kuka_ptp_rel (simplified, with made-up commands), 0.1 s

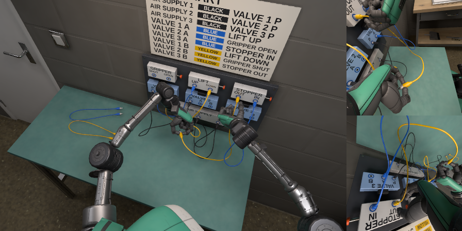R joints 123 35 -90 92 69 -53 -93, 694 -60 344, 100 -1 -1, 0 59 -81, 28, tips 15 26 124, 24 69 125, 6 69 125, -10 40 64, -21 39 59. L joints 106 29 -67 60 106 -102 -13, 565 130 223, -45 7 -89, -46 84 30, 2, tips 18 -34 106, 19 -57 108, 6 -45 63, -10 -42 57, -22 -42 51. Torso joints 180. Base. Camera 42 -32 1104, 56 20 -80, 34 -94 -1

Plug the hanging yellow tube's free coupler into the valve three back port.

R: PTP_REL {A1 0.09, A2 1.45, A3 0.32, A4 3.71, A5 -0.93, A6 -0.77, A7 1.94}
R: GRIP(28.5)
R: SET_ring({ring_x 0.0, ring_y 0.3, ring_z 1.2})
L: PTP_REL {A1 0.13, A2 -1.24, A3 -0.04, A4 -1.26, A5 -0.31, A6 0.15, A7 -0.11}
L: GRIP(0.0)
L: SET_index({index_x 0.1, index_y 1.1, index_z -1.0})
